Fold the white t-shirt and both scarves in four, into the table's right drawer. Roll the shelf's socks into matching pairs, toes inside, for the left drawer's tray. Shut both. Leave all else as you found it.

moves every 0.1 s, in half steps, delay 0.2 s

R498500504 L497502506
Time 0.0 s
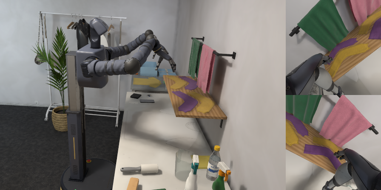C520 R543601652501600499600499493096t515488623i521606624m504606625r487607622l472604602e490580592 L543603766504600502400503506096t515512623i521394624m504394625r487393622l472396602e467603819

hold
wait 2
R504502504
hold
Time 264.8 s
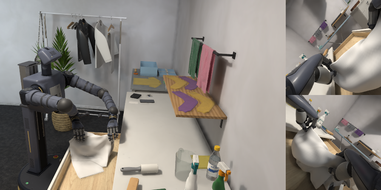C520 R405729621520591463542458420008t518539623i522564626m505560625r487556621l472556609e386651600 L457725621514589457505543590000t516452621i521439627m505443625r487450622l472447609e423686743

hold
hold
R498500504500500500500 L496500504
hold
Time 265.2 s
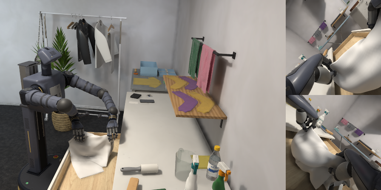C520 R405728621520591463542458420008t518539623i522564626m505560625r487556621l472556609e386651600 L457725620514589457506543590000t516452621i521439627m505443625r487450622l472447609e423686742

hold
R498498502
hold
R498500504 L497500506
R499510514498498500500 L496512518500500498500
R499520526498494498500 L495524530500500496500
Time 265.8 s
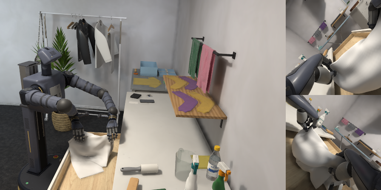C520 R405729621519591464543459419008t518539623i522564626m505560625r487556621l472556609e386652599 L456725620514589457506543590000t516452621i521439627m505443625r487450622l472447609e423686742

R499524532496492498500 L494530538498500496500
R499524534496492498500 L496532538498500496500
R499522532494492497500e500508500 L496530538500500496500
R499520530494492497500e500506502 L496530538500500496500
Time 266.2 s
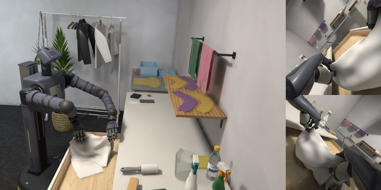C520 R405734628522591466548459422008t519539623i522564626m505560625r487556621l472556609e389657605 L456730627517588456507543590000t516452621i521439627m505443625r487450622l472447609e422690748

R501520530496492498500t503541475e498508500 L496528538500500496500
R501520532496492498500e498510500 L498528538498500496500
R501520534496492498500e500506500 L498528540497502494500
R501520534496494498500 L498528542493502493500
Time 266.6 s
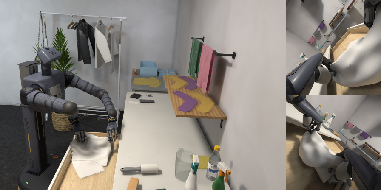C520 R405740635525591466553458426008t519539623i522564626m505559625r487556621l472556609e391662613 L456736634520588456509543590000t516452621i521439627m505443625r487450622l472447609e420693755

R503520534498494498500 L500528542490502495500
R503520534498494498500 L500528542490504495500
R502520536498494498500 L498528540490504495500
R504518539498494498500 L500526542490502495500
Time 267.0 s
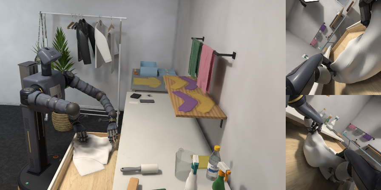C520 R406745643527591467556458429008t519539623i522564626m504559625r487555620l472556609e393667619 L456741642522584451512547587000t516453621i521439627m505443625r487450622l472447609e414702762

R504518539498494498500 L500526542490502495500
R504518537498494498500 L500524540490504495500
R504512522 L499518528492502495500
L501510512
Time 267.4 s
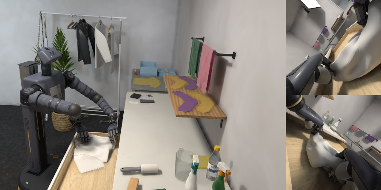C520 R407749651528591468559457432008t520538624i522564626m504559625r488554620l472556609e393672626 L457746651524580445516553583000t516453621i521439627m505443625r487450622l472447609e406710767

Rt502542474
hold
hold
L500502504
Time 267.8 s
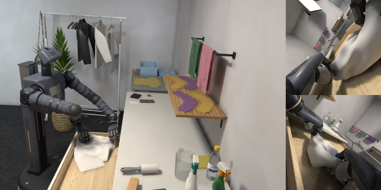C520 R407749652529590468560457432008t521538624i522564626m504559625r488554620l472556609e393673627 L457747652525579444516554583000t516453621i521439627m505443625r487450622l472447609e405712767

hold
hold
L500504504
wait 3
R500498498t501539477i498472488m500488495 L498502502t505469481i498529487m499513494r500499500
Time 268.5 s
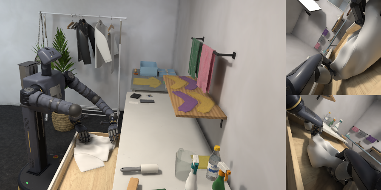C520 R407749652529590468560457432008t521538624i522564626m504559625r488554620l472556609e393673627 L457747652525579444516554583000t516453621i521439627m505443625r487450622l472447609e405711767

R500498498498500500500t500536481i498474490m500490496r500499500 L498500502t503484492i499519493m499507497r500496500l500496500
R500498498t499527487i499479493m500492497r500501500l500502500 Lt500504501i499507497m499500499r500492500l499494500
R498496498t496509497i500490497m501499499r500505501l500506500 L500500504t500513504i499501499m501498500r500491500l500493500
Rt495495500i499499499m500504500r500509501e497482468 L498500504t500518504i499498499m501496499r500491500l501492500
R500494498t494495500i499498499m500503500r500507501l500507500 Lt500515503i500498499m500497499r500495500l501494500
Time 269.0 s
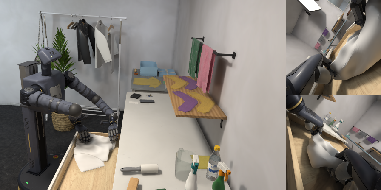C520 R407749652529590469560457433010t520536624i522564626m504559625r487556620l472558609e394672627 L457747652525579444516554583002t515458622i521440626m504441626r487443622l472442609e405711767

Rt494491500i500502499m500507501r500508501l500508500 L498500502t500510501i500494500m500494500r500494500l500492500
R500496498t496495500i500501499m500505501r500503500l500506500 L498500502t500502500i500498500m500498500r500497500l500496500
R500496498t497491499i500506499m500508500r500507500l500508500 Lt500503499i500494500m500494500r500494500l500494500
R500494500t498495499i500504499m500502500r500503500l500504500 L498500504t500501499i500497500m500497500r500497500l500497500
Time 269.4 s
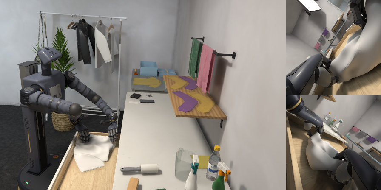C520 R407748652529591468560457432024t514527625i521566625m504566626r487565622l473567610e394671627 L457746652525579444516554583022t515472625i521436625m504436625r487436622l473433609e405711768

R500494500t499491499i500508500m500505500r500507500l500507500 L498498504t500505500i500494500m500494500r500494500l500494500
R502494500t501497500i500504500e499478470 Lt500503500i500497500m500497500r500497500l500497500
Rt502497501i500505501m500506500r500507500l500506500e499480474 Lt500506500i500494500m500494500r500494500l500494500
R500496500t502498501i500504501m500505500r500505500l500505500 L498500502t500503500i500497500m500497500r500497500l500497500
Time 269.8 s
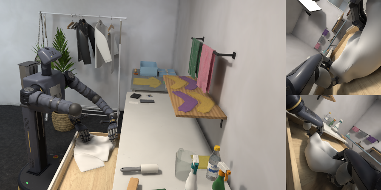C520 R407747652529590469560457432039t513518624i521573625m504572626r487572621l473574610e394670627 L456745652525579444516554583030t515476624i521431625m504430625r487430622l473428609e405710768

Rt501497500i500505500m500506499r500506500l500506500 Lt500506500i500494500m500494500r500494500l500494500e523486470
R500496500i500503500m500503500r500503500l500503500 L498498504t500504500i500497500m500497500r500497500l500497500
R500496502t500495500i500505500m500506500r500506500l500505500 Lt500507500i500494500m500494500r500494500l500494500
R500494504t500497500i500503500m500503500r500503500l500503500 L497498506t500503500i500497500m500497500r500497500l500497500
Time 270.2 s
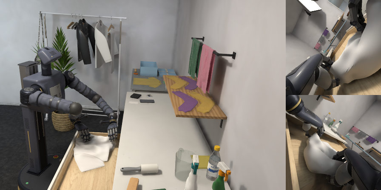C520 R407746652529590468560457432047t515516624i521578625m504578625r487578621l473581610e394669628 L456745652526579444516554583041t515481624i521425625m504425625r487424622l473422609e406709769

R499482512498498498500t500496500i500504500m500504500r500504500l500504500e502466480 L494488516t500504500i500496500m500496500r500496500l500496500
R500466520496494498500t500497500i500503500m500503500r500503500l500503500e504454484 L491474527t500503500i500497500m500497500r500497500l500497500
R499460528498492500500e504446484 L489468535
R499460528498492500500t500498500i500502500m500502500r500502500e502450484 L489468535t500503500i500498500m500498500r500498500l500498500
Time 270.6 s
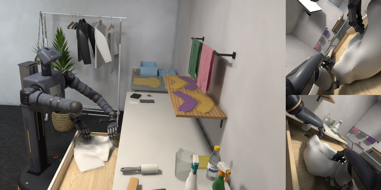C520 R407743654530590469562457434056t515511624i521582626m504582625r487583621l473585610e395666630 L455742654525579444516554583050t515485624i521421625m504420625r487420622l472418609e406707772

R497462528498492500500e502452484 L489470533
R500462524498490500500e500450476 L491468533500500502500i500498500m500499500r500498500l500499500e523484488
R504462502500484500500e495448443 L489466531503492508500i500499500m500499500e531452507
R508464481502480502500e489448408 L487464529507482513500i500499500l500499500e547418511
